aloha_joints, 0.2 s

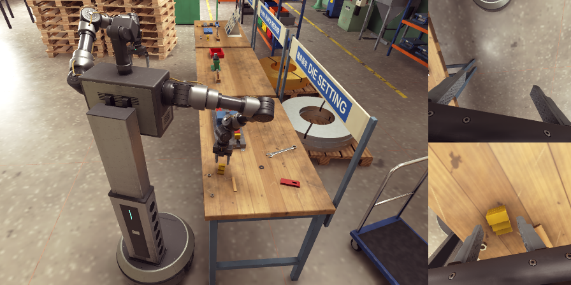R joints 58 76 -116 128 -43 -38 -52, 211 -426 67, 0 0 -100, -2 -100 0, 57. L joints 125 19 -126 83 -72 35 149, 589 229 447, 0 0 -100, 0 100 0, 110. Torso joints 929. Base. Camera -960 -649 1163, 76 18 -62, 24 -97 1
[2.182, 0.335, -2.193, 1.445, -1.255, 0.617, 2.598, 1.00, 1.005, 1.334, -2.017, 2.236, -0.750, -0.664, -0.911, 0.52, 0.929, 0.000, 0.000, 0.000]

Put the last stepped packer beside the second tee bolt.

[2.181, 0.334, -2.194, 1.443, -1.254, 0.617, 2.596, 1.00, 0.978, 1.344, -2.009, 2.238, -0.730, -0.676, -1.005, 0.52, 0.929, 0.000, 0.000, 0.000]
